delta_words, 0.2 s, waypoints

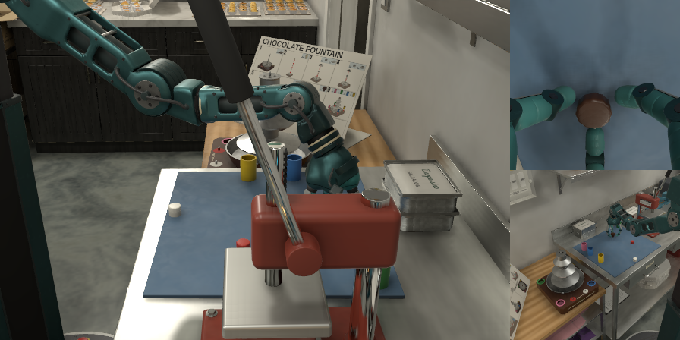R 135 544 898, 0 100 0, -84 0 55, 42, tips 0 -29 153, 25 15 153, -25 14 152. Base. Camera 1458, 0 43 90, 100 0 0

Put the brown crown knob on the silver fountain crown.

R right 0 close 8t500505500i495497500m504498500
